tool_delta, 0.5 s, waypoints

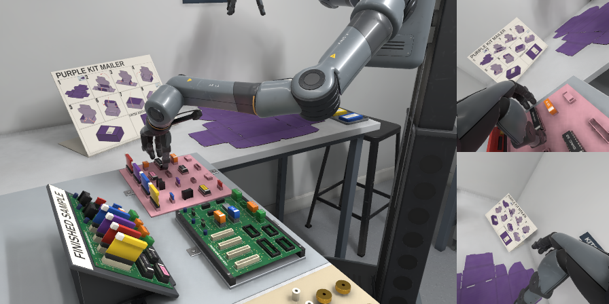R 64 103 1462, 0 100 0, -96 0 28, 96, tips 17 -13 122, 29 106 123, 6 107 125, -18 107 121. L -190 462 994, 0 100 5, 50 4 -87, 56, tips 16 -10 124, 27 -83 125, 6 -83 124, -13 -40 67. Base. Camera 1342, 0 41 91, 100 0 0

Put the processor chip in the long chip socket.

R500500500 L500501506500500500501t500500500i500500500m500500500r500500500 B500500500
